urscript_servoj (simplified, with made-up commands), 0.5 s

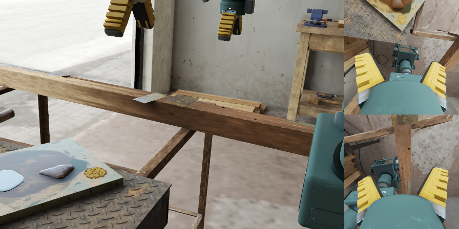R joints 3 9 -5 116 -23 55 6, 447 -295 1072, 0 0 -100, 0 -100 0, 87. L joints -15 23 -1 95 -21 68 22, 535 139 1131, 0 0 -100, 0 -100 0, 87. Torso joints 105. Camera 177 839 1254, 33 -88 -34, -93 -37 5
right: servoj([0.0453, 0.1510, -0.0942, 2.0189, -0.4086, 0.9630, 0.0961])
right: rq_move(1)
left: servoj([-0.2561, 0.3935, -0.0226, 1.6649, -0.3578, 1.1909, 0.3864])
left: rq_move(1)
set_torso([0.105])

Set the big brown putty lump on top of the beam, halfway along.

right: servoj([0.0106, 0.1951, -0.0690, 2.0165, -0.4174, 0.9362, 0.1228])
right: rq_move(15)
left: servoj([-0.2200, 0.3724, -0.0339, 1.6709, -0.3575, 1.1894, 0.3367])
